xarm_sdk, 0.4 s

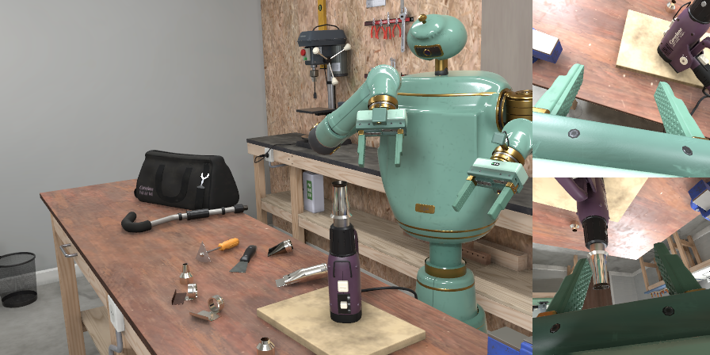R 536 73 349, 53 22 -82, -36 93 2, 70. L 495 278 254, 74 -21 -64, -27 -96 0, 80. Base. Camera 1727 744 613, -75 -63 -21, -64 77 -5
right.set_servo_cartesian([535.7, 73.1, 348.7, 178.6, 35.1, -159.9])
right.set_gripper_position(542)
left.set_servo_cartesian([494.8, 278.3, 254.1, -179.8, -50.5, -16.0])
left.set_gripper_position(616)
base.move(0.0, 0.0, 0.0)

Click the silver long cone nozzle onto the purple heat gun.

right.set_servo_cartesian([535.4, 73.7, 348.8, 178.7, 35.1, -159.9])
left.set_servo_cartesian([494.5, 278.9, 254.1, -179.8, -50.5, -16.0])
base.move(-75.8, 32.4, -0.2)
